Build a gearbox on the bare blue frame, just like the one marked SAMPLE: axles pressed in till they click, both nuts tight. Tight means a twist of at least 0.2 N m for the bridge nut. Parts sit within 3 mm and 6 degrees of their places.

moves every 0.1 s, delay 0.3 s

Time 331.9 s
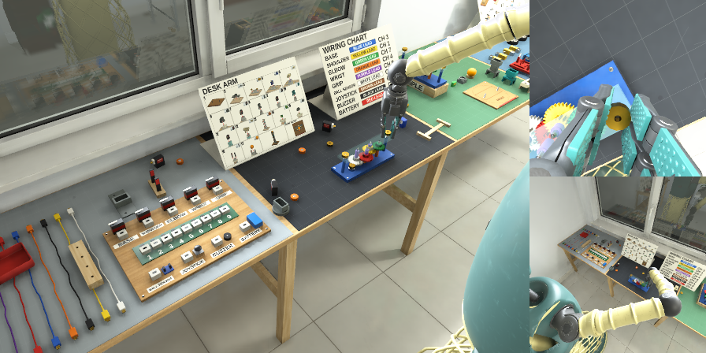C542 R611732575501600500599499483021e698603533

hold
hold
R499499499500503500500e496497500
R499499499500522500500e485483498
R499499499500542500500
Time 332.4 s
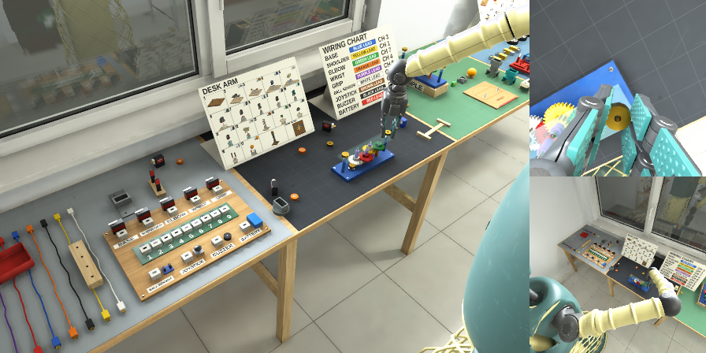C542 R611732575501600500599499483021e698603533

R499499499500550500500
R499499499500552500500
R499500499500553500500e484485497
R499500499500554500500
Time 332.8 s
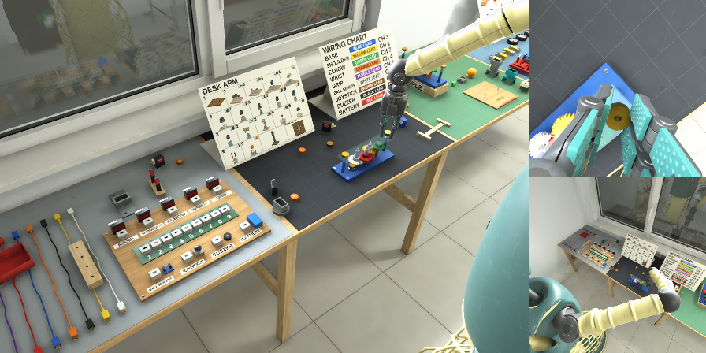C542 R611732575500600500577500436021e691596532

R499500499500554500500e482486497
R499500499500554500500
R499500499500555500500e478485495
R499500499500555499500
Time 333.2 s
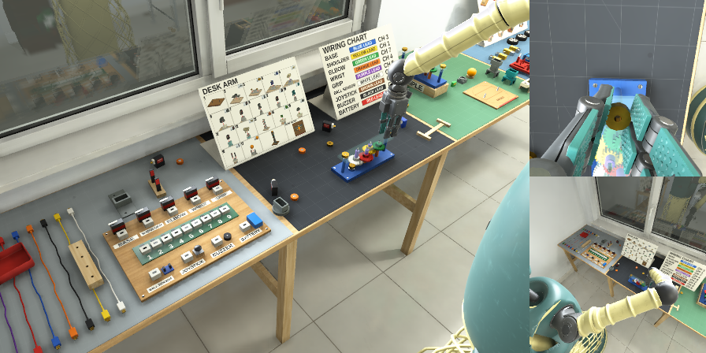C542 R611732575500600500516500401021e684590531

R499500499500554499500e473485494
R499500499500554500500
R500500499500555499500
R500500499500555499500e468486491
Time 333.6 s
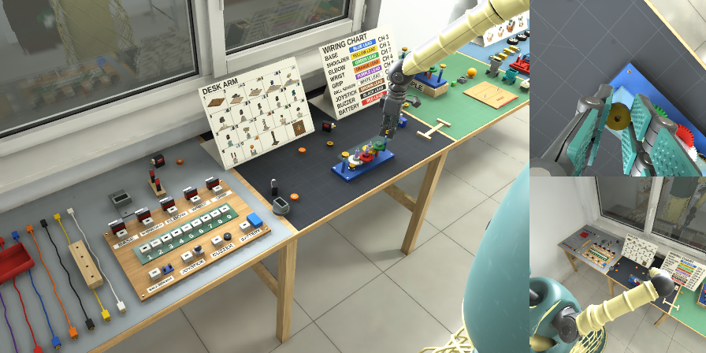C542 R611732575500600500430500429020e673583528

R500500499500554499500
R500500499500554499500
R500500499500554499500e466491489
R500500499500554499500
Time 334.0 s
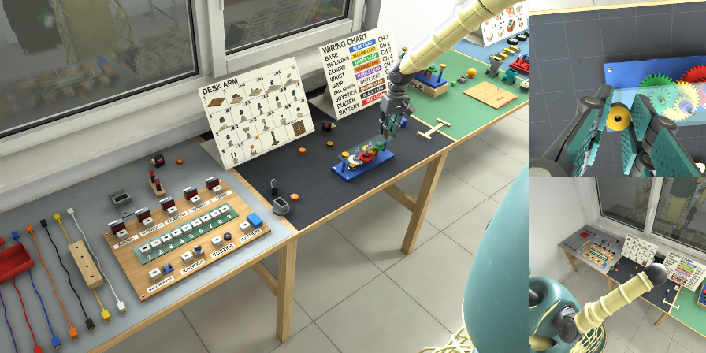C542 R611732575500600500400500495020e660577524

R500500499500554499500e467494489
R500500499500555499500
R500500499500555499500
R500500499500553499514e469499489
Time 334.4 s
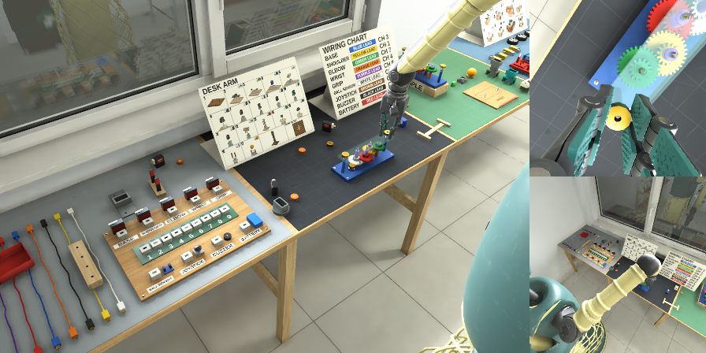C542 R610732575500600500429500570020e646573519

R500500499500535499511
R500500499500513499500
hold
hold
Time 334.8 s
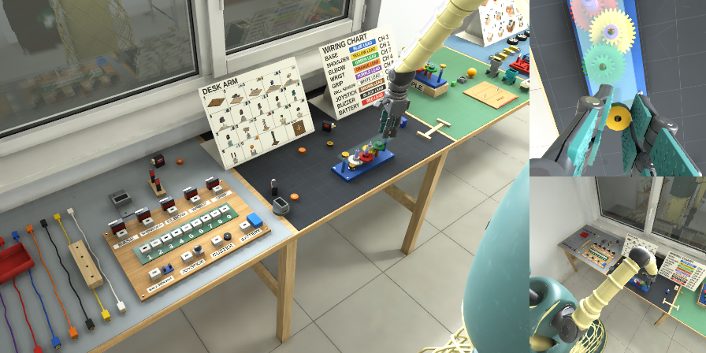C542 R610732575500600500500500600032e635572515

R500500500500493500500
R500500500500484500500
R500500500500470500500
R500500500499456500500
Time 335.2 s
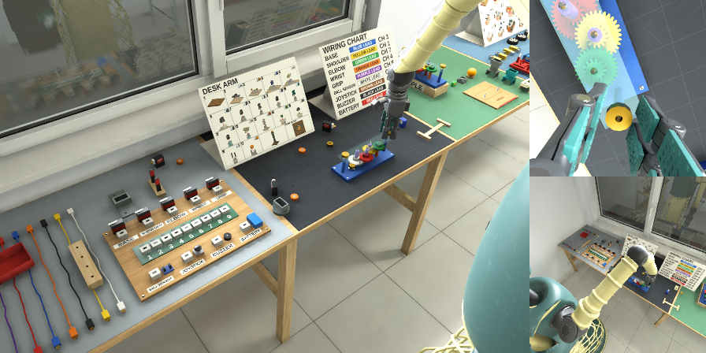C542 R610732575500600500504500600032e634573515

R500499500499450500500e531503511
R500499500500449500500
R499499499500448501500
R499499499500448500500e533507511
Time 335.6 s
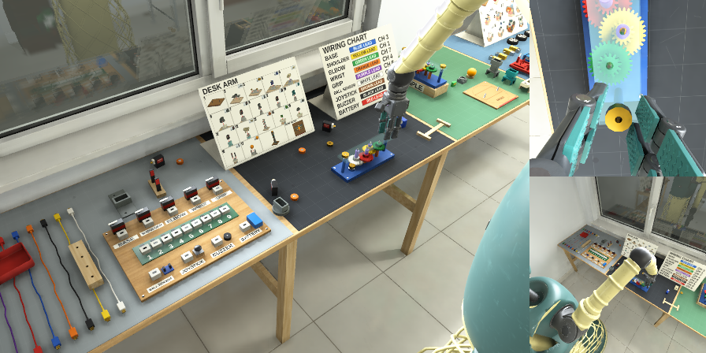C542 R611732575501600500445501583032e644573519

R500500500500449500500
R500500500499449500500
R499500499499449500500
R499499499500449501500e531512509
